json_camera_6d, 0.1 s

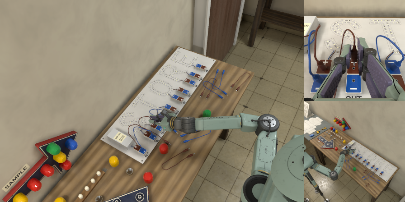R 6 104 1484, -70 -4 72, 54 -68 49, 11. Base. Camera 2102, -8 -62 -78
{"arm": {"position": [0.006, 0.104, 1.484], "rotation": [-0.467, -0.730, -0.499, 0.544, -0.682, 0.489], "gripper": 0.011}, "base": [0.000, 0.000, 0.000]}

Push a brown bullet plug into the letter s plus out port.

{"arm": {"position": [0.006, 0.104, 1.484], "rotation": [-0.467, -0.730, -0.499, 0.544, -0.682, 0.489], "gripper": 0.010}, "base": [0.000, 0.000, 0.000]}
